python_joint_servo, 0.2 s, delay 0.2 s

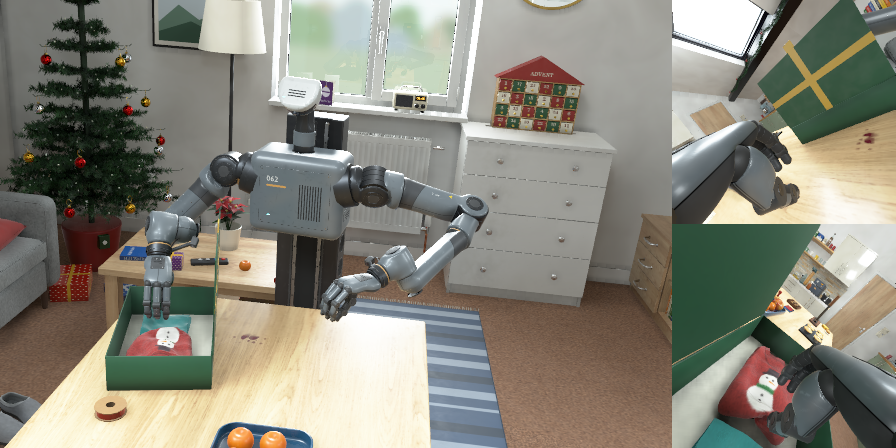R joints 8 43 -13 129 35 -73 18, 556 -213 103, 11 4 -99, 93 35 12, 37, tips 17 20 124, 26 74 125, 6 74 124, -15 74 121. L joints -29 78 0 126 -52 15 117, 458 203 123, 33 -36 -87, -68 56 -48, 27, tips 17 -25 124, 25 -69 124, 6 -69 124, -15 -69 121. Torso joints 582. Base. Camera 1978 506 917, -92 -19 -34, -23 97 7
right.servo_j([0.131, 0.748, -0.233, 2.251, 0.609, -1.270, 0.322])
right.gripper.move(0.037)
right.move_thumb(0.017, 0.020, 0.124)
right.move_index(0.026, 0.074, 0.125)
right.move_middle(0.006, 0.074, 0.124)
right.move_ring(-0.015, 0.074, 0.121)
left.servo_j([-0.498, 1.366, -0.002, 2.197, -0.916, 0.269, 2.038])
left.gripper.move(0.027)
left.move_thumb(0.017, -0.025, 0.124)
left.move_index(0.025, -0.069, 0.124)
left.move_middle(0.006, -0.069, 0.124)
left.move_ring(-0.015, -0.069, 0.121)
torso.move(0.582)
base.move(0.000, 0.000, 0.000)

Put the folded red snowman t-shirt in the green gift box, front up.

right.servo_j([0.166, 0.760, -0.222, 2.253, 0.645, -1.323, 0.332])
right.gripper.move(0.038)
right.move_index(0.026, 0.074, 0.124)
left.servo_j([-0.498, 1.366, -0.002, 2.196, -0.916, 0.269, 2.037])
left.move_thumb(0.017, -0.024, 0.123)
left.move_index(0.026, -0.069, 0.124)
left.move_middle(0.006, -0.068, 0.124)
left.move_ring(-0.015, -0.068, 0.121)
